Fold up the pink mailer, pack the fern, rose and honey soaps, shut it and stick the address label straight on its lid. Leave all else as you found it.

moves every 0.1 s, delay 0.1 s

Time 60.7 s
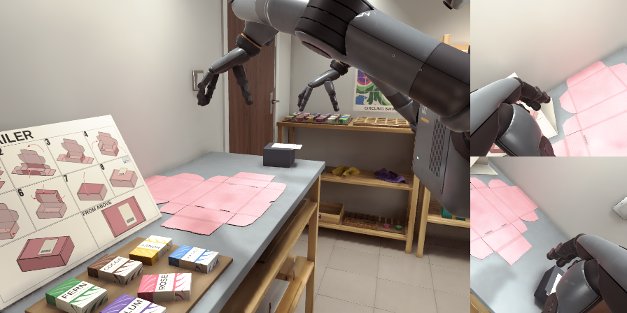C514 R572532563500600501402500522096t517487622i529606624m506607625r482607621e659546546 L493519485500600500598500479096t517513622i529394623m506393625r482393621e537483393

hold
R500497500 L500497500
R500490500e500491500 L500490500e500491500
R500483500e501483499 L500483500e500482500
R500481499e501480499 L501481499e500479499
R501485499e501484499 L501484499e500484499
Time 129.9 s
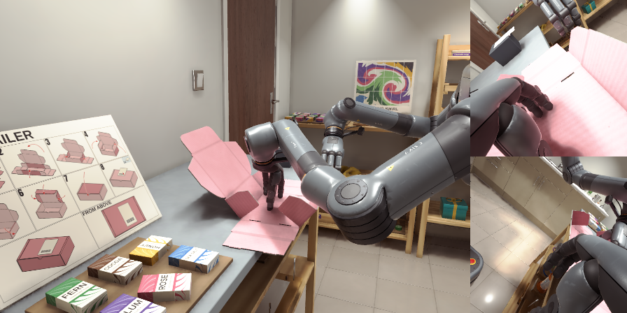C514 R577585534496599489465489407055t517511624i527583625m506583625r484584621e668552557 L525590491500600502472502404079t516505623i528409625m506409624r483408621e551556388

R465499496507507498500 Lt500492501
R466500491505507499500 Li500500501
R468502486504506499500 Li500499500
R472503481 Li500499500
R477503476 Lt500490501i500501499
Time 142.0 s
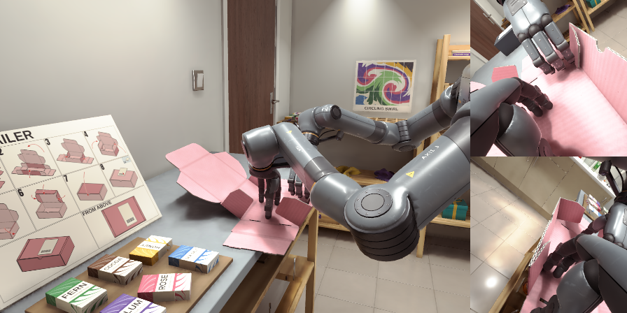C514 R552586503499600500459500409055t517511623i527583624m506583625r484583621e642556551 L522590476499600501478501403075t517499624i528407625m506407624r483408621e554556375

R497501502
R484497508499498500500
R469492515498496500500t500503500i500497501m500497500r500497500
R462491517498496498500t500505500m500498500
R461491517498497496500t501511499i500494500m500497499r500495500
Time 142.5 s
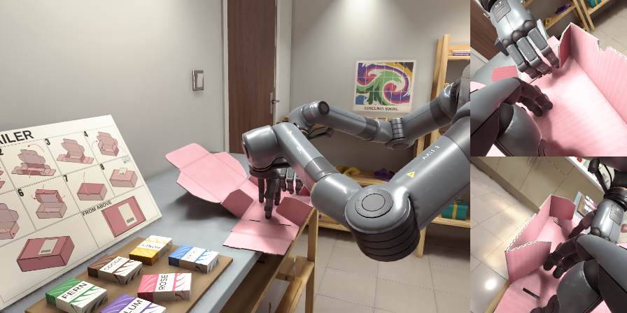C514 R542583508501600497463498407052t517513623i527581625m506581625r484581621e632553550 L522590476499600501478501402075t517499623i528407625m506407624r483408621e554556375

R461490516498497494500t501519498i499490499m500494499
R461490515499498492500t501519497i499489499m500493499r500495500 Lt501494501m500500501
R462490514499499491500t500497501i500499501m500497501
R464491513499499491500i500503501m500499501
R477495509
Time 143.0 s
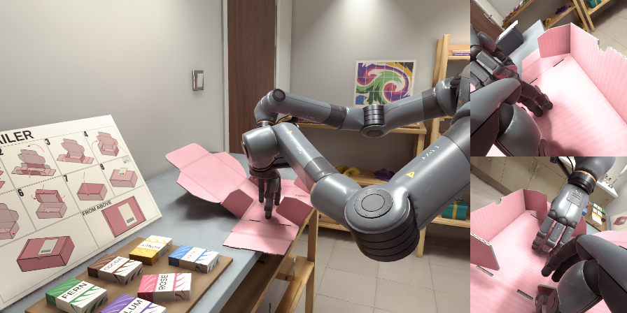C514 R521576516517598493468499405037t517521623i526575625m506575625r485575621e606538539 L522590476499600502478501403075t517499624i528407625m506407625r483408621e554556375

R491499504500500498500
hold
hold
hold
hold
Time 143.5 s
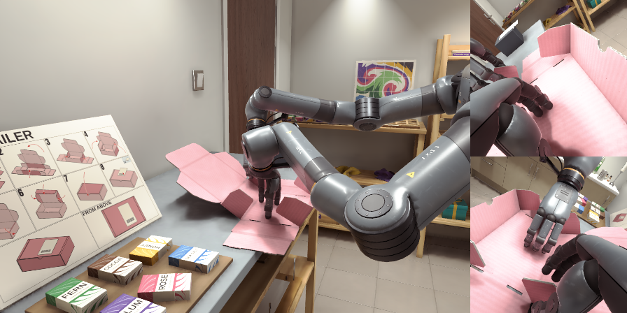C514 R520576516517598493467499405039t517519624i526575625m506575625r485575621e604536537 L522590476499600502478501403075t517499624i528407625m506407625r483408621e554556375

Lm500500499
R498502501
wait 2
Rt500502500i500497500m500498500r500499500 Lm500500501
R498501499499501500500t500508500i499492500m500492500r501493500
R498502499499502500500t500513500i499487500m500487500r501489500
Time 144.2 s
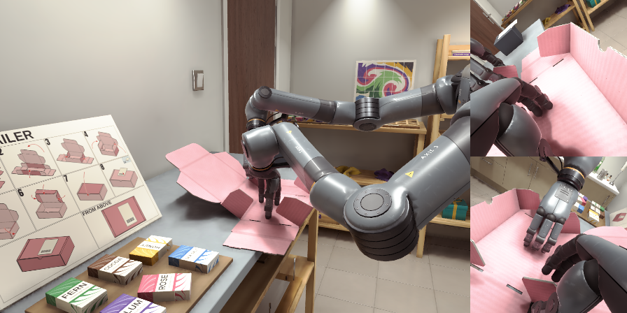C514 R520576516517598493467499406037t517520624i526574625m506574625r485574621e604536537 L522590476499600501478501403075t517499624i528407625m506407624r483408621e554556375

R498502500499502500500t500503500i500496500m500497500r501492500 Lt500494501
R497501500498502500500t500508498i500495498m500498499r501493500
Rt500501500i500496500m500497500r500499500 Lt500494500
R498502500499502500500t500503500m500495500r500497500
R498502500499502500500t500502501i500496501m500495500r500495500
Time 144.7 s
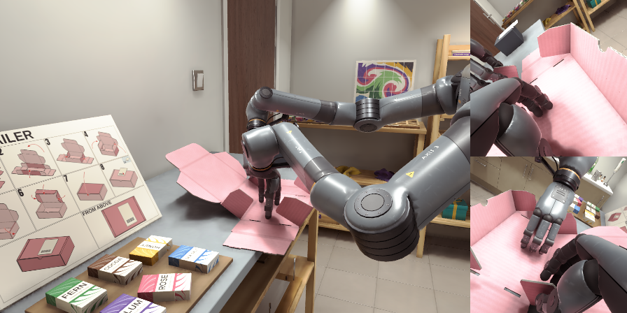C514 R520576516516598490463496407016t517530623i525562625m506563625r486564621e605537537 L522590476499600501478501403075t517499623i528407625m506407625r483408621e554556375

Rt500504500i499494499m500494499
Rt500505500i499493499m500495500r500495500 Lt500494501
Rt500505500i499494500m500495500r500495500
Rt500505500i500495500m500495500r500495500
Rt500505500i500496500m500495500r500495500
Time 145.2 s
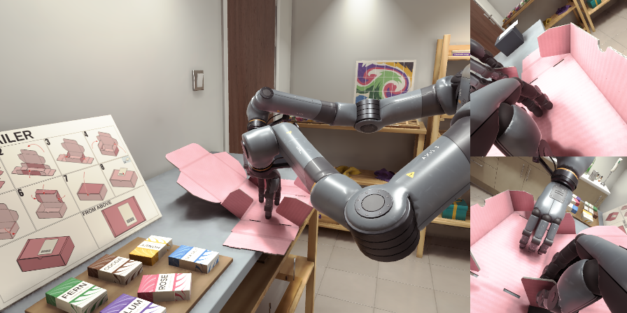C514 R520576516516598489463496407003t517536624i524555625m506556625r487556621e605538537 L522590476499600501478501402075t517499623i528407625m506407625r483408621e554556375

R499502500500500501500t500503499i500497499m500499500r500495500
R503503498502501507500t501512496i499493497m500498499r500498499
R507504497504501514500t502522491i499488495m500496497r500497498
R510504497504501517500t503525488i499486493m500495496r500496498e536521523
R510505496504501518500t503524489m500495497r500497499
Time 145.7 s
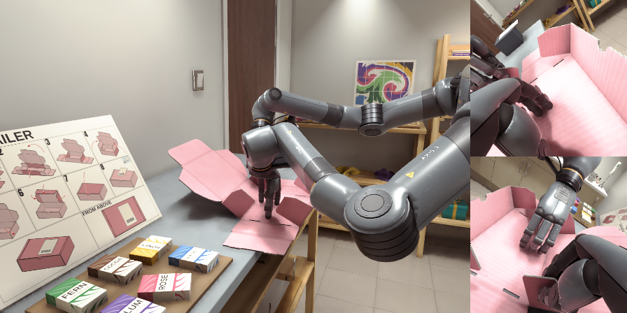C514 R522577515502600494462495407000t517539623i524553625m506553624r487553621e616545544 L522590476499600501478501402075t517499623i528407625m506407625r483408621e554556375

R510506496504501517500i499484493m500494497
R510506496504501517500r500496498
R509507496504501518500
R509509496504501517500
R509510497504501517500
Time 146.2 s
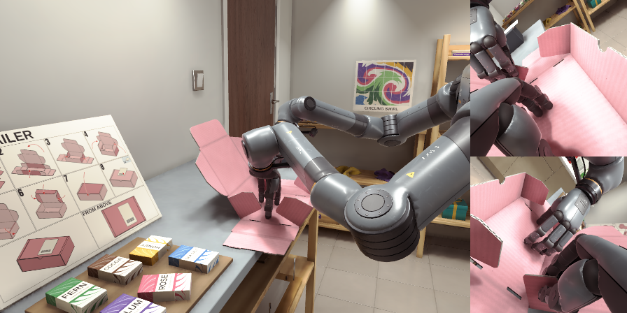C514 R527578513468595503463490408000t517539623i524553625m506553624r487553621e635554550 L522590476499600501478501402075t517499623i528407625m506407625r483408621e554556375

R508511497504500518500
R507512497504500518500
R507513497504500517500
R507513497504501517500
R506513497503501516500 L499510500
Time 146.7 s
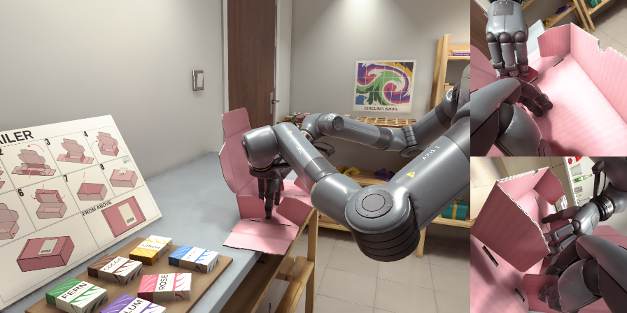C514 R531582510436576512466486407000t517539623i524553625m506553624r487553620e652563548 L522590476499600501478501402075t517499623i528407625m506407625r483408621e554556375

R503512499502500509500 L499502500
R500510500 L499494500
R498507501500500500500 L499490500
L500487500502501499500i500501500m500502500r500503500
Rt505523490i499482492m500494498r500497499 L505476499506503498500t500495500i499507500m500508500r501509500
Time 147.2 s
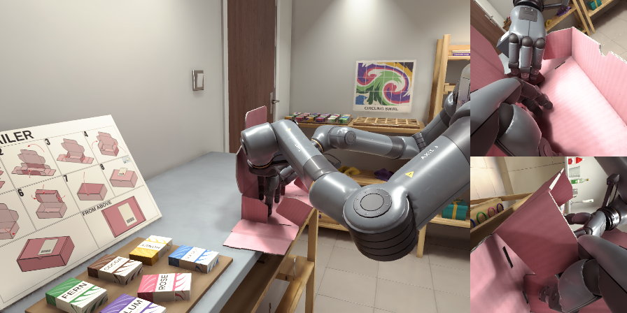C514 R532584510429569513467484407000t516540623i524553625m506553623r487553620e657566547 L522587475501600502477503403070t517494624i528407625m506407625r483408621e554555374

R498507501 L511465496511504497500t500492500i499510500m500512500r501512500
L520467489513506496500i499510500m500511500r500505500
L528475484513508495500t500499500i500503500m500505500r500505500
L533480482513508495500t500499500i500504500m500503500
L535485481513508495500t500501499i500501499
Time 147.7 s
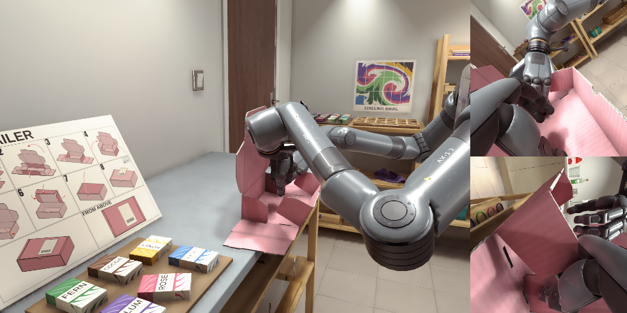C514 R532583510429569513468484407000t517540623i524553625m506553624r487553620e657566547 L533571471508597523468525408052t517487624i527418625m506420625r484419621e561557363

L538494482511505495500t500493499i500505499m500503499
L541503484509502495500t500499500i500502500m500500499
L543506486509501495500
L541509487509500496500t500502500m500499500
L532521490509500495500
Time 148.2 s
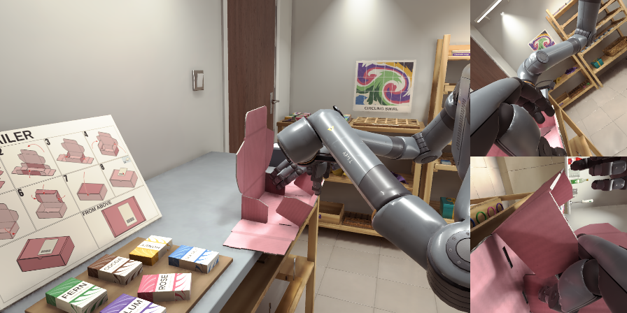C514 R532583510429569513468484407000t517540623i524553625m506553624r487553620e657566547 L556569462517589542465545418047t517485624i526421625m506421624r484421621e581563348

L519533494510501495500
L504541499508501496500
L494541502504500498500
L494527502
hold
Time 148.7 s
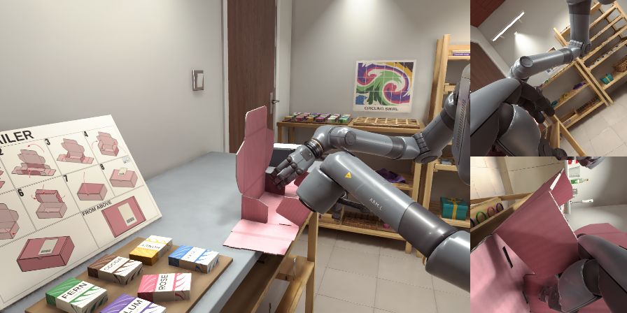C514 R532583510429569513468484407000t517540623i524553625m506553624r487553620e657566547 L562587460523582553469558425048t517486624i526422625m506421624r484421621e594569348

hold
hold
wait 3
L499500501
hold
Rt505522491
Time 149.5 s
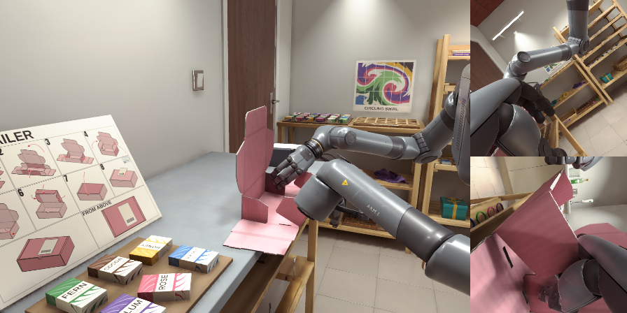C514 R532583510429569513467484407000t517539623i524553625m506553624r487553621e657566547 L562587460522582553468557424048t517486624i526422625m506421624r484421621e594569348

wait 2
Rt505518493i499485493m500496498 L491499503
Rt504514495i499487495m500497499r500498499 L484498505
Rt504512496i499489495m500498499 L481497506
Rt504510497i499490496m500499499r500499499 L482496506
R499510501500500500500t503509497r500499500 L482497507
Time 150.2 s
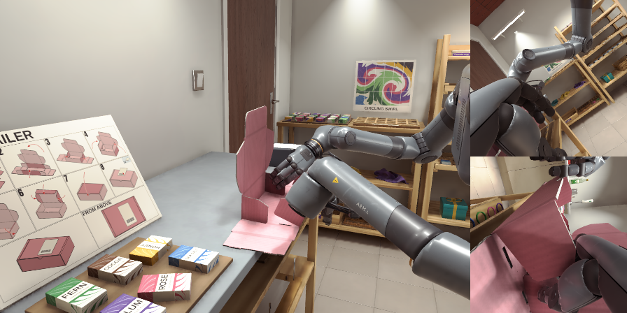C514 R532583510429569513468484407000t517539623i524553625m506553624r487553620e657566547 L556586462522582553468557425048t517486624i526422625m506421624r484420621e588570352

R499513501t503508498i499491497m500499500 L482499507
R499515501500500500500t503507498r500499500 L488501504
R499515501501501501500 Lr500501500
R500512500501501502500i499492497
R500512500
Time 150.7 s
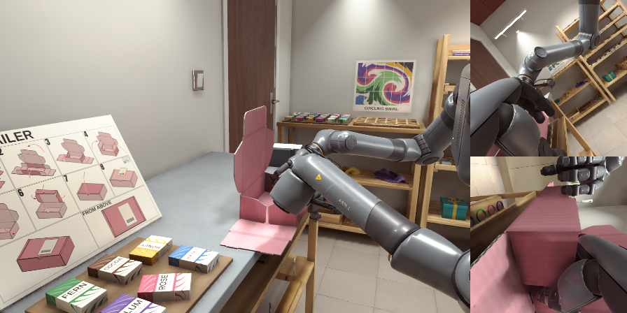C514 R532587510426566515467484407000t517538623i524553625m506554624r487553621e659568545 L551585464522582553468557425048t517486624i526422625m506421624r485421621e585570354

R500511500500500500500
L500501500
Rt503507498 L506501492
L510500483
Rm500500499 L505501472500499499500
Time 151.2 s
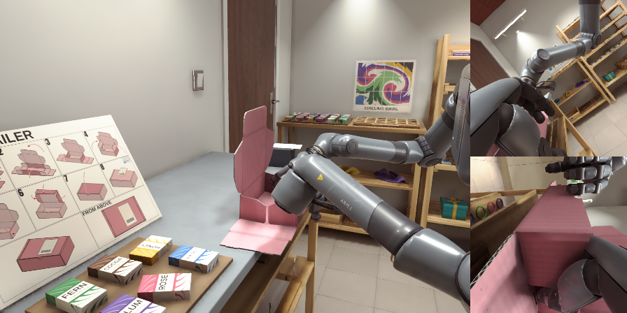C514 R532588510425565515467484407000t517537623i524553625m506554624r487553621e660568545 L553585461522582553468557424048t517486624i526422625m506421624r485421621e589569351

L497501463500498499500
L491502457500497500500r500499500
L488502454501497500500
L486501453501497499500
L485502452500496499500
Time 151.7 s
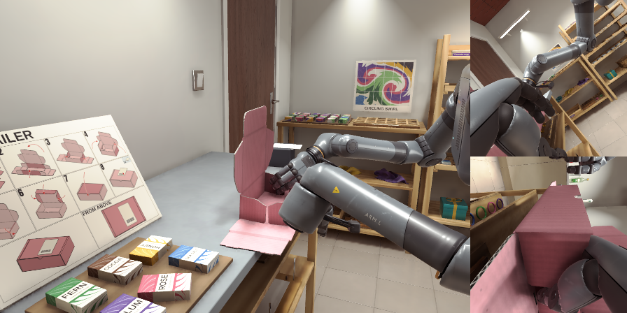C514 R532588510426565515467484407000t517537623i524553625m506554624r487553621e660568545 L549586439519581555472558424048t517486624i526422625m506421624r485421621e601565341

L484502454500496499500
L481502456500497499500e506491492
L473504460499497500500e495492494
L466505466498496500500e486495498
L463505468497496500500e481496501
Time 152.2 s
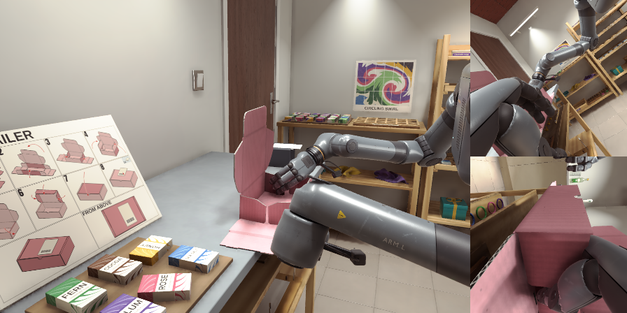C514 R532588510426565515467484407000t517537623i524553625m506554624r487553621e660568545 L538587415516581556478558422048t517486624i526422625m506421624r484420621e602561338

L465505470497496500500e481495502
L479504482
L493501495
L499500501
hold
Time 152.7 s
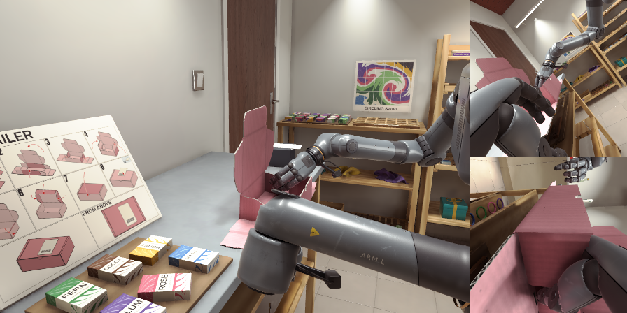C514 R532588510426565515467484407000t517537623i524553625m506554624r487553621e660568544 L526588405513583555482556419048t517486624i526422625m506421624r484420621e596560338

hold
hold
hold
L500501500
hold
hold
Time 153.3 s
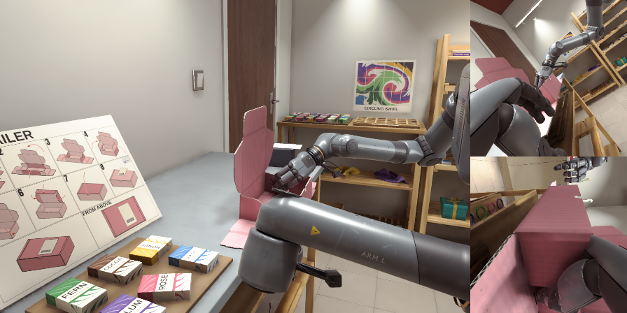C514 R532588510426565515467484407000t517537623i524553625m506554624r487553621e660568544 L526588405513583555482556419048t517486624i526422625m506421624r484420621e597560338

hold
Rt504513496i499490496m500497499r500498499 L486517504504501499500
Rt504521492i499486493m500495498r500497499 L475534508507501499500
Rt505523491i499485493m500494498 L477538512507501498500
Ri499485493m500495498 L486532515505501499500
Ri499484493 L497515519502500500500
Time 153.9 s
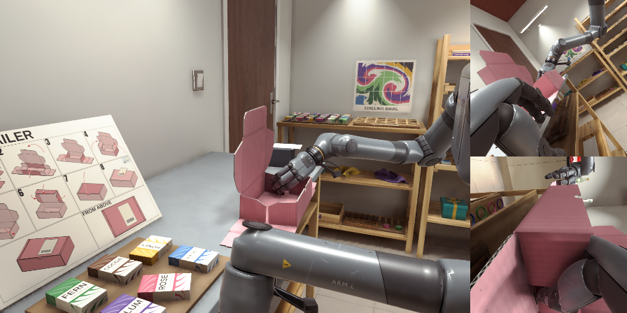C514 R532588510426565515467484407000t517538623i524553625m506552623r487552620e660568544 L518601409516577562482564425048t517486624i526422625m506421624r484420621e587566349

Rr500498499 L506500524
L506482520m500495502
L504471515m500493502
L500467513m500495501e498492491
R500507498 L498468515
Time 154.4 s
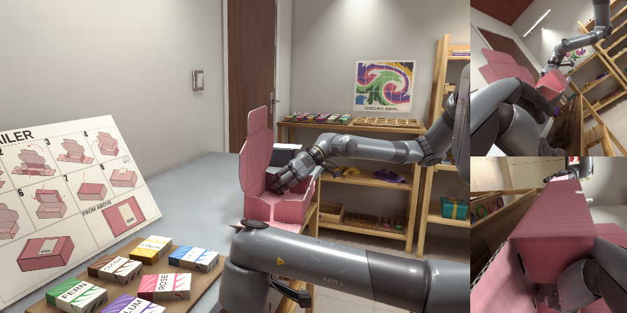C514 R532588511425565516467484407000t517538623i524553625m506552623r487551620e660568544 L519594418516576563482565426048t517486624i526422625m506421625r484420621e588566348

L499469517
L500470520
L499474522m500499499
L497478525m500500499
L494481528
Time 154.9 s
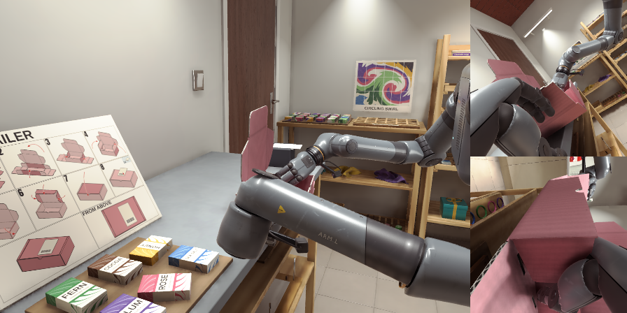C514 R532588510426565516467484407000t517538623i524553625m506552623r487551620e660568544 L519579428516577562482564425048t517486624i526422625m506419625r484420621e584564348

L493483530
L495487532
L498491533
L503497535m500497501e489501510
Rt502524490i499486494 L506502536
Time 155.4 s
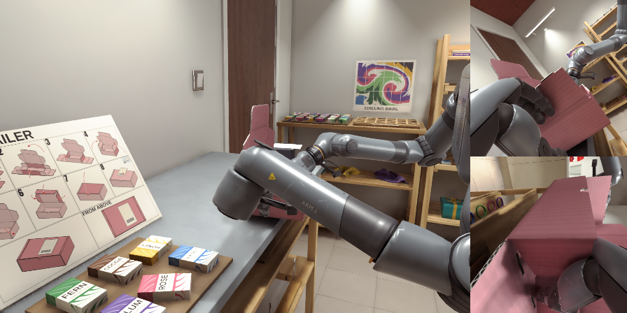C514 R532587510425564516467484407000t518537624i524552625m506551623r487550620e660568545 L517571445516576563482565426047t517486624i526422625m506423624r484420621e576564354

L508509535m500496501
L509514532498500500500
L507514522491501502500i500498500m500494501
L505514517483501504500i500495501
L503513515479501504500i501493501m500491501
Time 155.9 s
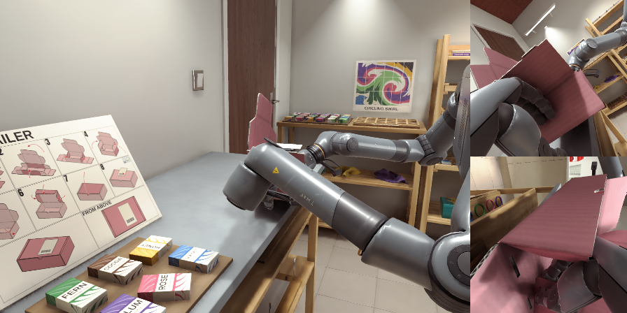C514 R532586511425564516467485407000t518533624i524549624m506548622r487550619e660567545 L520574456513580559482560422042t517486624i526426624m506427624r484420621e573564356

R499514494 L504513515478502504500t500497500i500496501m500493502r500503500
L504514515479502504500r500503500
L504513514480501504500t500497500i500499500m500492502
L504511512481501503500t500498500i500500501m500492502r500500501
L503510511483502503500t500497500i500501500m500493502r500501501
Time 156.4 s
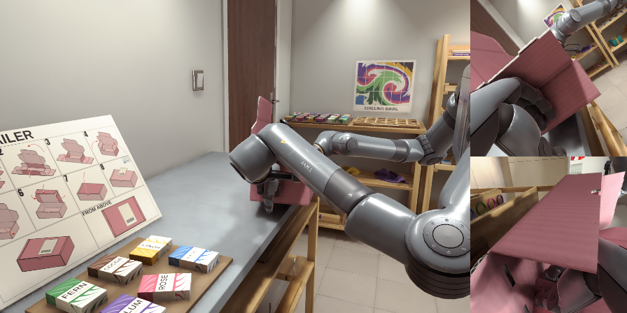C514 R532586513425564518466485407001t517531625i524549624m506548622r487550619e660567545 L520578457506595531479532408036t517483624i526427624m506434623r485427620e565556356

L502510510483502503500i500501500m500495501
L502510510482502502500t500493499i500504499m500499500r500504500
L502511511482502502500t501487498i499507499m500499500
L502511511482502502500t501484497i499509498m500499500
L503510511484502502500i499507499m500496501
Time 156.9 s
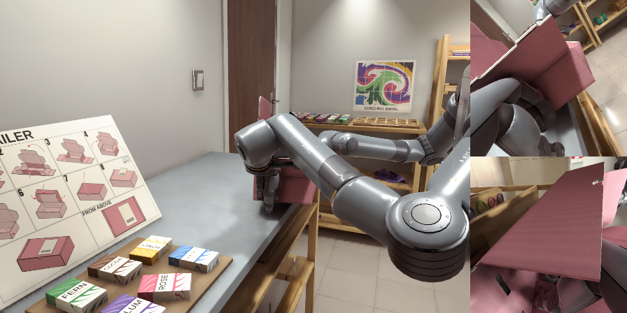C514 R532586513425563518465486407002t517529625i524548623m506548622r487550619e660567545 L520580457501599512478512403019t518472622i525432624m506440622r485431621e560552358

R498503503500500500500 L498500503503500499500t499506502i500497501m500488503
hold
Lm500484503
R498504497t502527490 Lm500486502
R498504497 Lm500486501
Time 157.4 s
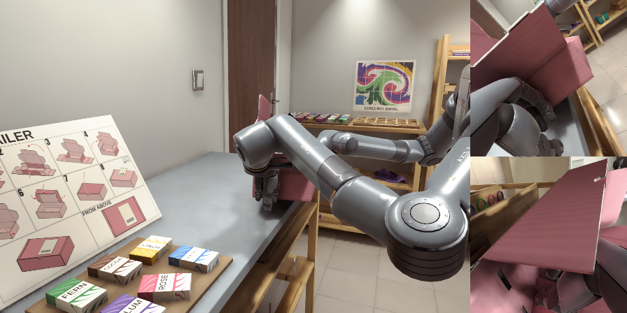C514 R532585515425563520464486408000t518533625i524551624m506548621r487550619e661567545 L519580457502599515478515404025t517475624i526431624m506435624r485431621e561552357

L501502503m500488501
hold
L500502501t500504500i500496500m500487500r500496500
L499502497t500509500i501491500m500481499r499491500
R499505498499499499500 L498502492t500509499i501491500m500480498r499491500
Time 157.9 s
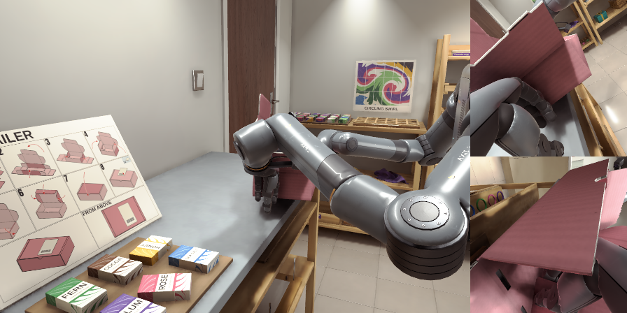C514 R532585515425563519464486408001t518532625i524551624m506548621r487550619e661567545 L519580456502599514478514403033t517477624i526429625m506426625r485429621e561552356

R501506500499498498500 L496501487
R503506502499498497500 L495501483t500503500m500489499
R504505505498499497500i499484493 L495501480m500495500
R504504507498499498500 L494500478
R504504508499498498500t503523491m500496498 L493500475m500503501
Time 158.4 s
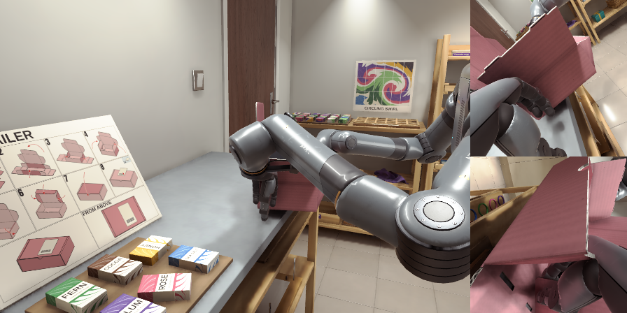C514 R533586515427567516465484408000t516536624i524551624m506551623r487550620e661565548 L517580448502599513478513403054t516486624i526421625m506409624r485421621e564550351

R504505508499498497500 L492500472499500500500m500506501
R504506508498499498500 L492500471
R504506507499499499500 L492499472m500507500
R503506505t506523491i499488494m500494497r500497499 L493497473m500506500
R501506503499500500500 L493495473m500505500
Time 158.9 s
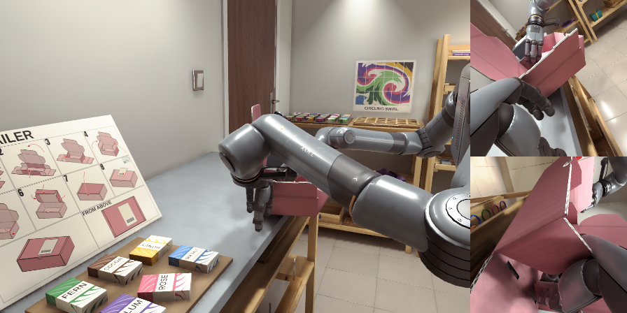C514 R535586518430570513467484407000t515536624i524549624m506551623r487553620e662561551 L512579432501599513478513403050t516486624i526421625m506417624r485421621e569547345

L493495473m500503500
L494496477
L496498488
R501505501
hold
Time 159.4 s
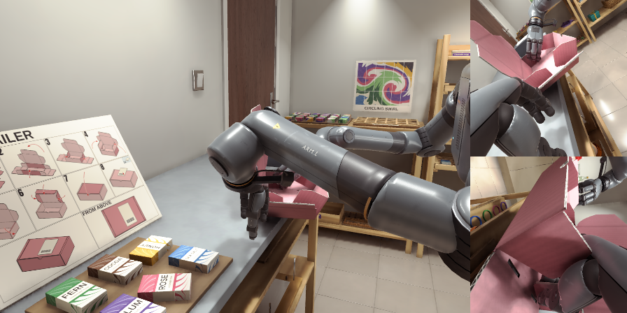C514 R535586519430570513466484407000t515535624i524548623m506551622r487553621e662561551 L509577421501599513478513403048t516486624i526421625m506421625r485421621e571545342

Rt507524491i499490495r500496498
hold
hold
hold
L501499501
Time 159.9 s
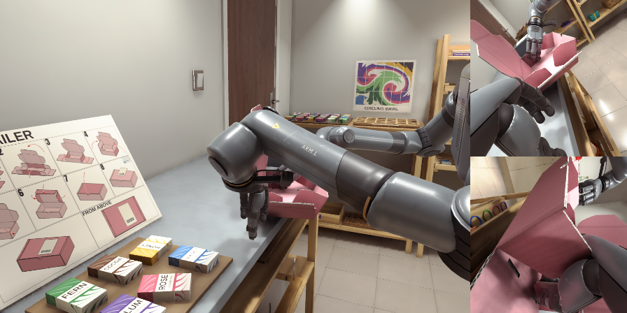C514 R535586519430570513466484407000t515535624i524548623m506551622r487553620e662561551 L509577421502599512478512403048t516486624i526421625m506421625r485421621e571545342

hold
L500500501
Rt508524491m500494497
L501501500
L517502495502504499500
L538505489504508498500
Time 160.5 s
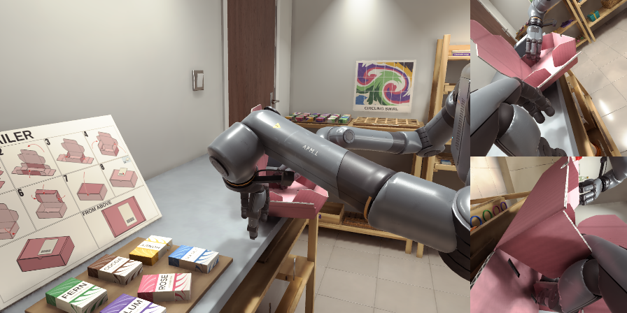C514 R535586519430570513466484407000t516535624i524548623m506551622r487553620e662561551 L515578420503599514474515405048t516486624i526421625m506421625r485421621e573545340

R501505501 L549506486504510498500
L551507486504510498500
L551509492503507498500
L552510500
L548511512500501499500
